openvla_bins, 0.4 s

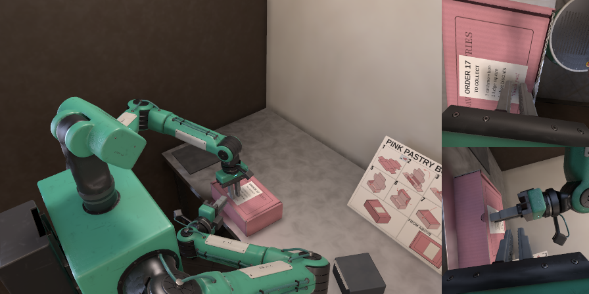R 8 188 1289, 49 -49 72, 1 -82 -57, 10. L 53 177 1394, 12 82 56, -86 37 -35, 13. Base. Camera 1083, -7 -79 -61

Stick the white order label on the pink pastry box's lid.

128 128 128 128 128 128 24 127 119 121 128 128 128 31 128 128 128
